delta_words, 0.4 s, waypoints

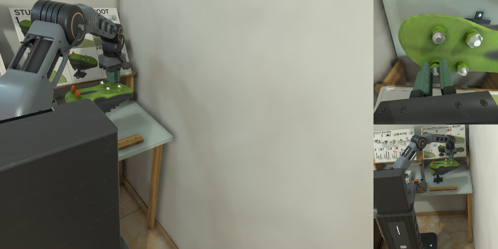R -245 472 960, 0 100 0, -59 0 -81, 16. Base. Camera 689, 8 57 82, 99 -14 0

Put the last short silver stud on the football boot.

R down 3 near 1 cw 43 open 15 B500500500
